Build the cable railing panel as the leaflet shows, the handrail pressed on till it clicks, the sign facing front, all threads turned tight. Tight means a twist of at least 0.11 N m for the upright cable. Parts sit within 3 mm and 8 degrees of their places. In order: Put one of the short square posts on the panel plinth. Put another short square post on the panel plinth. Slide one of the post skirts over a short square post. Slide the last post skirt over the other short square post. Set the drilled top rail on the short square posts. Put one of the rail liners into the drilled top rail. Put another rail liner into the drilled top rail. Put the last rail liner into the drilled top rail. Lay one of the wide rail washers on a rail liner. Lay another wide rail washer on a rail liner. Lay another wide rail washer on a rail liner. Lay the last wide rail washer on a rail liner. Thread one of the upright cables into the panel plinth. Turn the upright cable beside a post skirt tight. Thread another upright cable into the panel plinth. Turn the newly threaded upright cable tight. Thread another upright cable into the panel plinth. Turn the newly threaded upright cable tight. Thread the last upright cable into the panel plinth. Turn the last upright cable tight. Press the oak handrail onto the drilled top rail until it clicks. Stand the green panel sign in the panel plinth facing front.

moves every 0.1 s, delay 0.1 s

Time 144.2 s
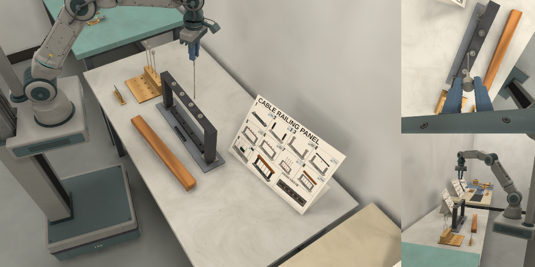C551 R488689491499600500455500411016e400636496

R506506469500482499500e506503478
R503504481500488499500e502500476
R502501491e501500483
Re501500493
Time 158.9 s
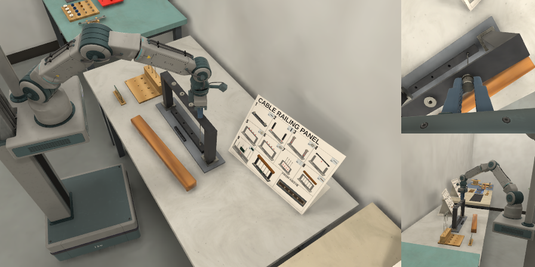C551 R492745475499600500505500400016e414651463

R500499501500542500500e500497508
R500499501500554500500
R500499501500557500500
R500499501500557500500
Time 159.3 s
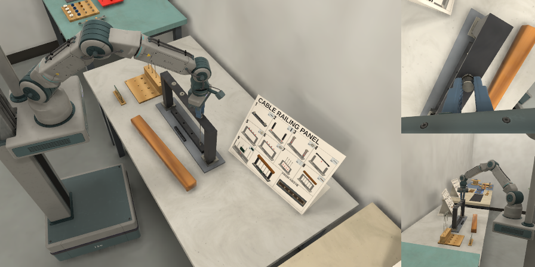C551 R492745475499600500448500415016e414650465

R500499501500556500500
R500499501500556500500
R500500501500557500500
R501500501500557500500
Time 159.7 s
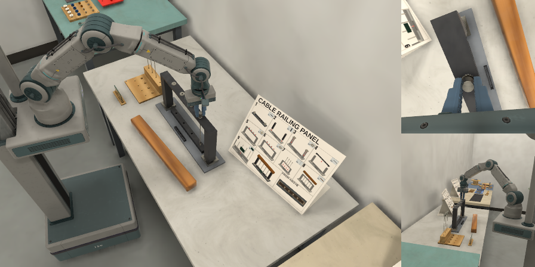C551 R493745475499600501402499480016e414649472

R501500501500557500500
R501500501500556500500
R501500501500556500500
R501500501500557500500
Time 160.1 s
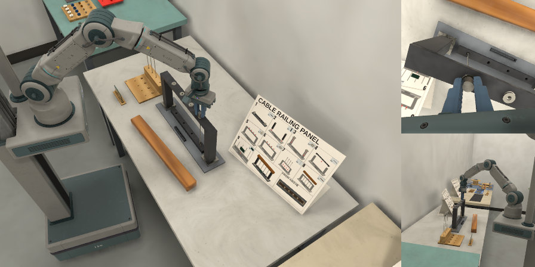C551 R493745475500600501419499558016e415648478

R501500500500557500500
R501500500500557500500
R501500500500557500500
R501500500499557500500
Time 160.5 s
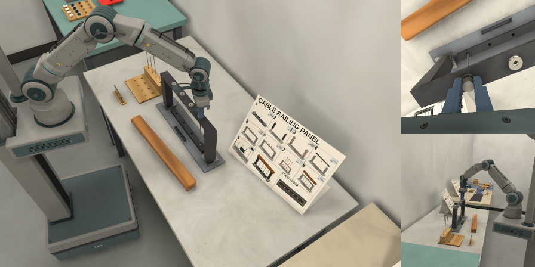C551 R493745475500600501487499599016e415649485

R501500500499556500500
R500500500500556500500
R500500500500557499500
R500500500500557500500
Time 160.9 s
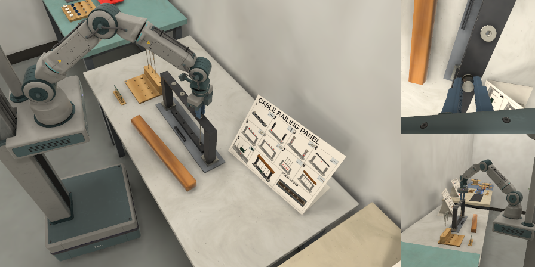C551 R493745475500600501564500577016e416650492

R500500500500557500500
R500500500500557500500
R500500500499557500500e502508520
R500500500499556500500
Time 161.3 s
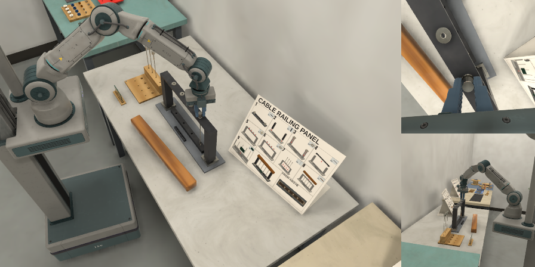C551 R493745475500600501600500505016e416652498

R500500500500556500500
R500500500500557500500
R500500500500557500500
R500500500500556500500
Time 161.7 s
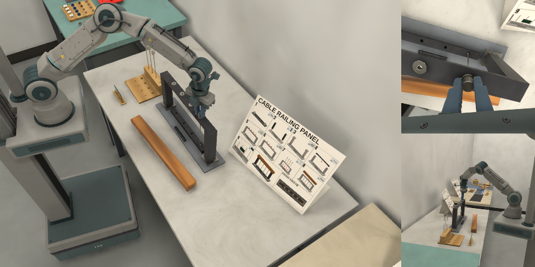C551 R493745475500600501572501431016e417656505

R500500500499556500500e502514519
R500500501499557500500
R500500501500555500500
R500500500500536500500
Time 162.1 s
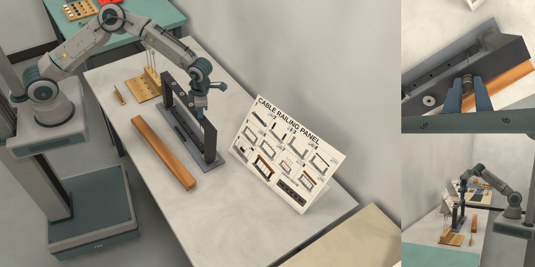C551 R493745475500600501499501400016e418661512

R500500500500514500500
hold
hold
R500500500500500500512
hold
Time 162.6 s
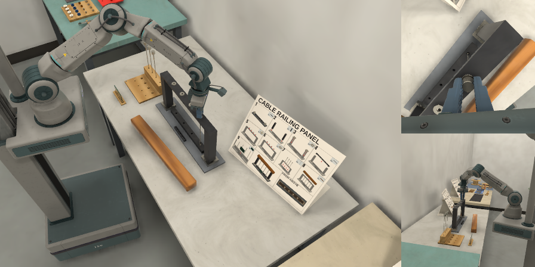C551 R493745475500600501477501403016e418662513

hold
hold
R499500500500489500500
R499500500500466500500e499495496
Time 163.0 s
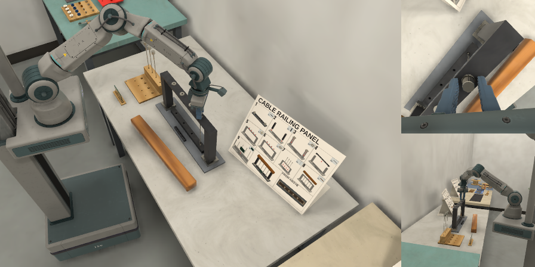C551 R493745476500600501477501403028e418662513

R500499499500448500500
R500499499500441500500
R500500499500440500500
R500500499500439500500
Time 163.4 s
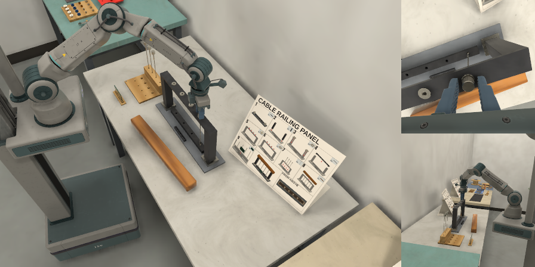C551 R493745476500600501539501408028e418659510

R501500500500439500500
R501499500500439500500
R500499500500440500500
R500499500500440500500
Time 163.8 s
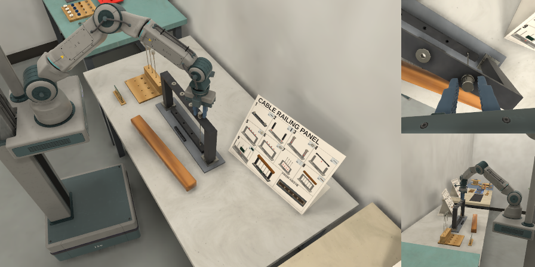C551 R493745475500600500596500472028e417655503

R500500500500440500500e498494487
R500500500500439500500
R500501501500439501500
R501500500500440501500
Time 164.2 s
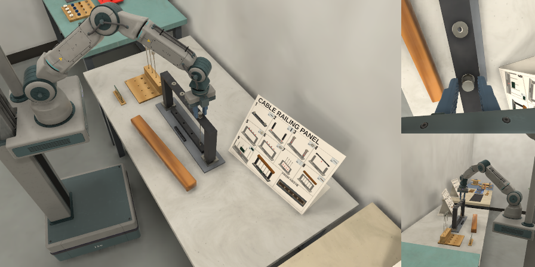C551 R493745475500600500583500555028e416651497

R501499500500440500500
R500499501500440500500
R499500501500439500500
R500500500500439500500
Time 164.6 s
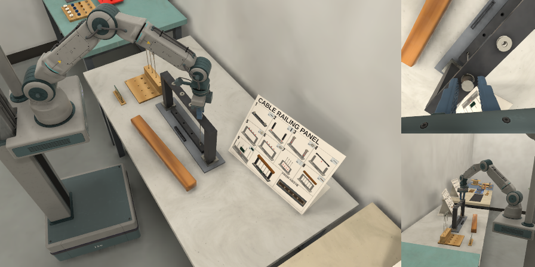C551 R493745475500600500511500599028e415649490

R500500500500440500500
R499500501500440500500
R499500501500440500500
R500500500500439500500
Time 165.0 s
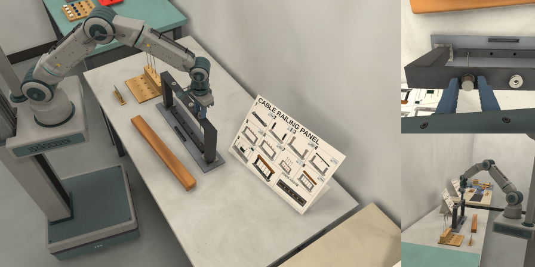C551 R493745476500600500431500572028e415648482

R500500500500439501500
R499500500500440501500e500501487
R499500500500440500500
R499500500500440500500
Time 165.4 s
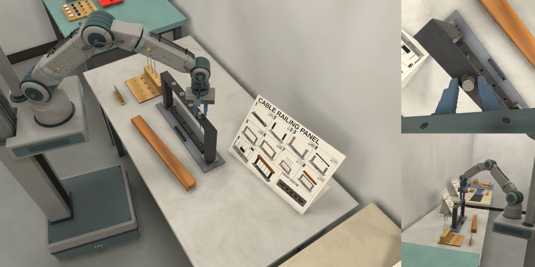C551 R493745476499600500400499493028e415648475

R500500499500440500500
R500500499500439500500
R500500500500439500500
R500500500500440500500
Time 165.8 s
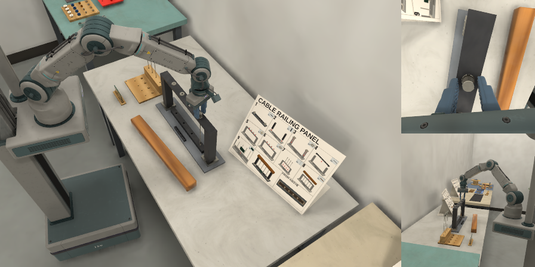C551 R492745475499600500442499419028e414649468

R500500500501451500500e499507478
R500500499501473500500
hold
R500499501
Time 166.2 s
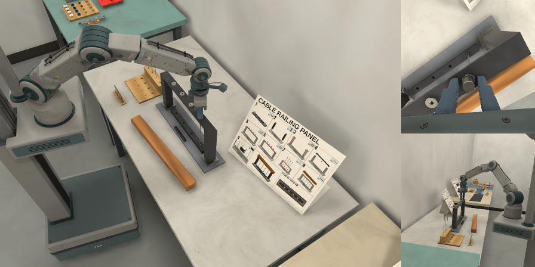C551 R492746475499600500505500400028e414651461

hold
hold
R500500500500500500479
R500500500
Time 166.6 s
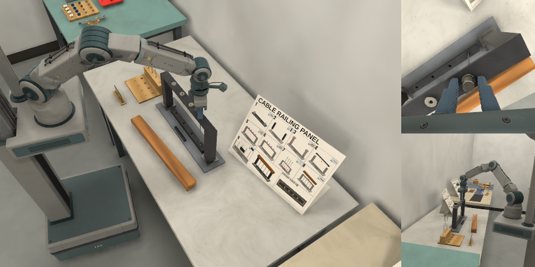C551 R492745475499600500505500400028e414651461

Re500502495
hold
R500499500500503500500
R500499501500521500500e500499501
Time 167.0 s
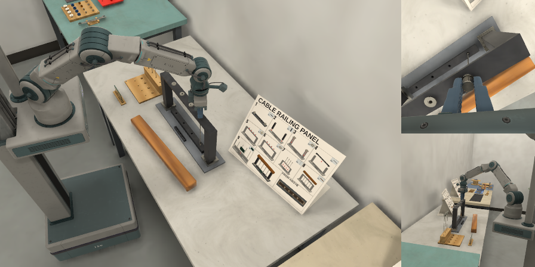C551 R492745475499600500505500400016e414652460

R500499501500542500500
R500500501500554500500
R500500501500557500500
R500500501500557500500
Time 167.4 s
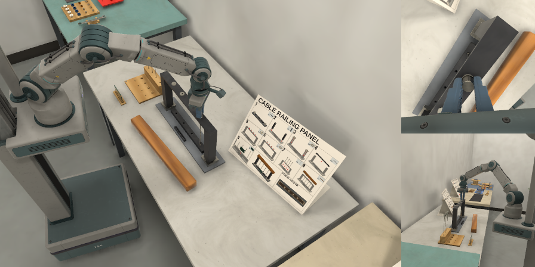C551 R492745475499600500457500410016e414651462

R500500501500556500500
R500500501500556500500
R500500501500557500500
R500500501500557500500
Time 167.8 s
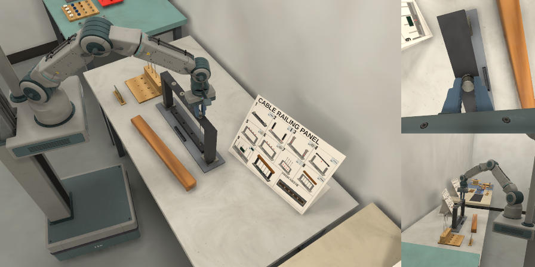C551 R492745475500600501405500470016e414649469

R501500501500557500500
R501500501500557500500
R501500500500556500500
R501500500500556500500
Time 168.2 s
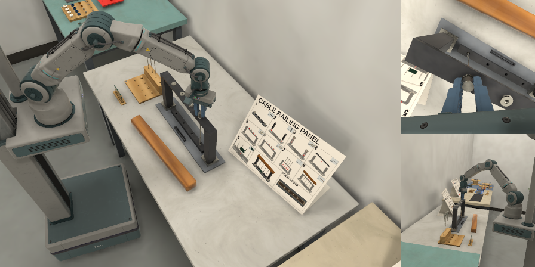C551 R493745475500600501413500550016e414648476

R501500500500557500500
R501500500500557500500
R501500500500557500500
R500500500500556500500
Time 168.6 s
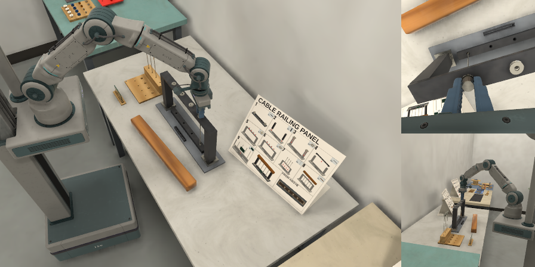C551 R493745475500600501477500597016e415648482

R500500500500556500500
R500500500500557500500
R500500500500557500500
R500500500500557500500
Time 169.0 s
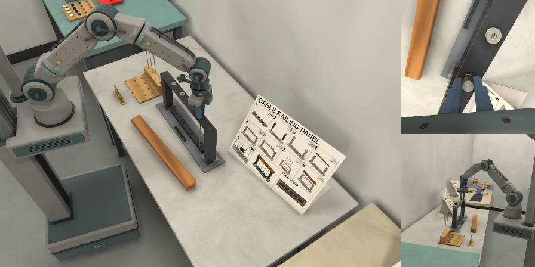C551 R493745475500600500556500583016e415649489

R500500500500557500500
R500500500500557500500
R500500500500556500500
R500500500500556500500
